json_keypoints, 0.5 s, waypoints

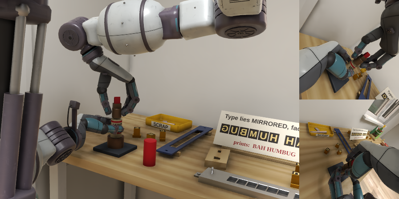R 516 177 132, 1 1 -100, 52 -85 0, 27, tips 20 34 153, 34 82 154, 9 82 154. L 510 181 76, 83 -53 -17, -53 -85 1, 27, tips 22 -33 153, 30 -80 155, 6 -81 155. Base. Camera -330 -309 366, 90 40 -20, 41 -91 5
{"right": {"points": [515.8, 176.3, 252.1, 504.2, 197.6, 132.2, 528.8, 157.3, 131.9], "thumb": [20.0, 34.4, 153.2], "index": [34.3, 82.3, 154.4], "middle": [9.5, 81.8, 153.8]}, "left": {"points": [409.7, 244.3, 96.8, 497.2, 161.4, 76.5, 522.2, 201.1, 76.1], "thumb": [21.7, -33.3, 153.1], "index": [30.3, -80.2, 155.3], "middle": [6.2, -81.0, 155.2]}, "base": [0.0, 0.0, 0.000]}

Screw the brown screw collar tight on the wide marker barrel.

{"right": {"points": [516.0, 175.7, 251.9, 500.2, 201.8, 132.0, 531.8, 150.5, 131.8], "thumb": [21.6, 28.0, 153.1], "index": [33.3, 88.5, 154.4], "middle": [9.4, 87.8, 154.8]}, "left": {"points": [410.0, 243.7, 96.7, 501.4, 166.9, 76.7, 518.6, 194.0, 76.5], "thumb": [23.6, -57.9, 146.0], "index": [29.5, -60.6, 148.9], "middle": [6.5, -70.6, 151.4]}}
